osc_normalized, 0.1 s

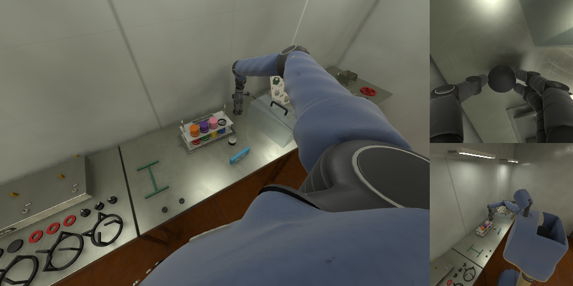R 878 -691 55, 0 -1 -100, -93 37 0, 51, tips 0 -38 176, 15 35 178, -15 36 178. Base. Head -30 52. Camera 125 -47 883, 53 -31 -79, -50 -86 0

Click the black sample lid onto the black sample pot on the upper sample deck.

[-0.123, 0.044, 0.060, 0.001, 0.009, -0.015, 0.53, 0.000, 0.000, 0.000, 0.000, 0.000, 0.000, 0.000, 0.000, 0.000, 0.000, 0.000, 0.000, 0.000, 0.000]
